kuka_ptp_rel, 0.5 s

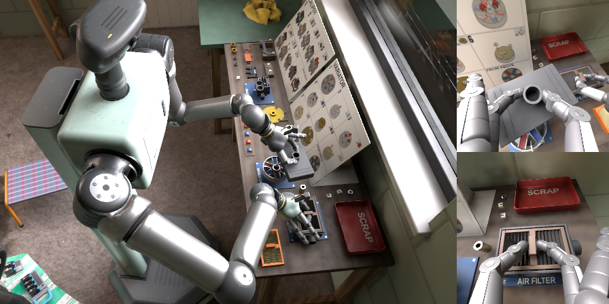R joints 66 23 -104 99 -24 -60 -152, 593 11 74, 71 16 -69, 22 -98 -1, 11, tips 0 -16 145, 23 102 129, 0 13 147, -23 102 129. L joints -2 13 -2 127 -48 -73 142, 538 181 164, 69 -10 -72, -14 -99 0, 22, tips 0 20 144, 23 -87 141, 0 -19 146, -23 -87 141. Torso joints 792. Base. Camera 386 -576 1231, -7 57 -82, 99 11 0

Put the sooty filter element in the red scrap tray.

R: PTP_REL {A1 -0.06, A2 0.90, A3 3.99, A4 1.97, A5 -5.45, A6 -0.80, A7 1.74}
R: GRIP(0.0)
R: SET_thumb({thumb_x 0.0, thumb_y 13.3, thumb_z -6.0})
R: SET_index({index_x 0.0, index_y -6.0, index_z 4.4})
R: SET_middle({middle_x 0.0, middle_y -20.5, middle_z -11.5})
R: SET_ring({ring_x 0.0, ring_y -6.0, ring_z 4.4})
L: GRIP(7.4)
